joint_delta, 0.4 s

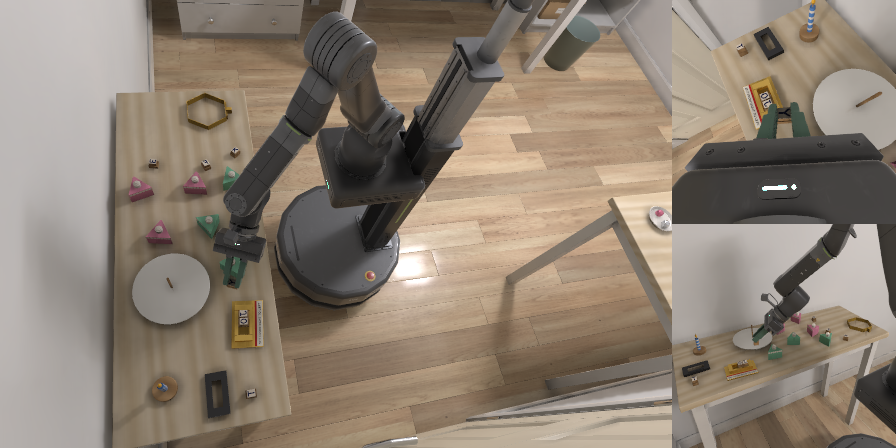R joints -32 41 93 73 24 85, 496 355 118, 28 64 -71, 90 -43 -3, 18. Torso joints 468. Base. Camera 513 705 1145, -26 -40 -88, -96 22 18

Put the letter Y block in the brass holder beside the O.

R464577413536584385482 B500500500
